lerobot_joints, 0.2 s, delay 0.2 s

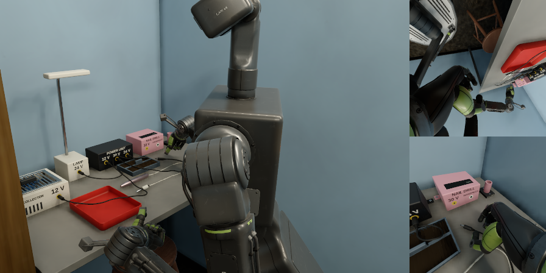R joints -6 31 39 98 14 -70 62, 383 -631 43, 46 7 -89, 13 -99 -1, 14, tips 18 26 107, 17 68 108, 6 43 74, -10 40 66, -22 39 60. L joints -16 13 -17 129 65 -79 128, 260 -32 98, 11 -97 19, 12 20 97, 14, tips 17 -27 106, 17 -67 107, 7 -44 74, -10 -41 66, -22 -39 59. Torso joints 427. Base. Camera -28 733 624, 16 -93 -33, -98 -18 2
{"right_j1.pos": -5.6, "right_j2.pos": 31.2, "right_j3.pos": 38.9, "right_j4.pos": 98.1, "right_j5.pos": 14.1, "right_j6.pos": -69.5, "right_j7.pos": 62.4, "right_grip.pos": 15, "right_thumb_x.pos": 17.7, "right_thumb_y.pos": 26.3, "right_thumb_z.pos": 106.5, "right_index_x.pos": 17.4, "right_index_y.pos": 67.9, "right_index_z.pos": 108.1, "right_middle_x.pos": 5.9, "right_middle_y.pos": 43.4, "right_middle_z.pos": 74.3, "right_ring_x.pos": -9.9, "right_ring_y.pos": 40.3, "right_ring_z.pos": 66.2, "right_little_x.pos": -21.5, "right_little_y.pos": 39.4, "right_little_z.pos": 59.7, "left_j1.pos": -15.7, "left_j2.pos": 12.8, "left_j3.pos": -16.7, "left_j4.pos": 129.5, "left_j5.pos": 65.2, "left_j6.pos": -79.2, "left_j7.pos": 127.9, "left_grip.pos": 15, "left_thumb_x.pos": 17.0, "left_thumb_y.pos": -26.6, "left_thumb_z.pos": 106.2, "left_index_x.pos": 17.4, "left_index_y.pos": -67.4, "left_index_z.pos": 107.5, "left_middle_x.pos": 6.7, "left_middle_y.pos": -44.0, "left_middle_z.pos": 73.6, "left_ring_x.pos": -9.7, "left_ring_y.pos": -40.6, "left_ring_z.pos": 65.8, "left_little_x.pos": -21.7, "left_little_y.pos": -39.2, "left_little_z.pos": 59.0, "t1.pos": 426.6, "forward.pos": 0.0, "left.pos": 0.0, "turn_left.pos": 0.0}

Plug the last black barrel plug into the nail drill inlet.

{"right_j1.pos": -4.3, "right_j2.pos": 31.2, "right_j3.pos": 37.7, "right_j4.pos": 96.2, "right_j5.pos": 13.2, "right_j6.pos": -68.3, "right_j7.pos": 62.6, "right_grip.pos": 15, "right_thumb_x.pos": 17.6, "right_thumb_y.pos": 26.2, "right_thumb_z.pos": 106.5, "right_index_x.pos": 17.4, "right_index_y.pos": 67.9, "right_index_z.pos": 108.0, "right_middle_x.pos": 5.9, "right_middle_y.pos": 43.5, "right_middle_z.pos": 74.4, "right_ring_x.pos": -9.9, "right_ring_y.pos": 40.4, "right_ring_z.pos": 66.0, "right_little_x.pos": -21.4, "right_little_y.pos": 39.4, "right_little_z.pos": 59.7, "left_j1.pos": -15.6, "left_j2.pos": 12.8, "left_j3.pos": -16.7, "left_j4.pos": 129.5, "left_j5.pos": 65.2, "left_j6.pos": -79.2, "left_j7.pos": 127.9, "left_grip.pos": 15, "left_thumb_x.pos": 17.3, "left_thumb_y.pos": -26.0, "left_thumb_z.pos": 106.3, "left_index_x.pos": 17.4, "left_index_y.pos": -67.5, "left_index_z.pos": 107.4, "left_middle_x.pos": 6.7, "left_middle_y.pos": -44.0, "left_middle_z.pos": 73.3, "left_ring_x.pos": -9.8, "left_ring_y.pos": -40.8, "left_ring_z.pos": 65.3, "left_little_x.pos": -21.4, "left_little_y.pos": -39.3, "left_little_z.pos": 58.6, "t1.pos": 426.6, "forward.pos": 0.1, "left.pos": -0.1, "turn_left.pos": 0.0}
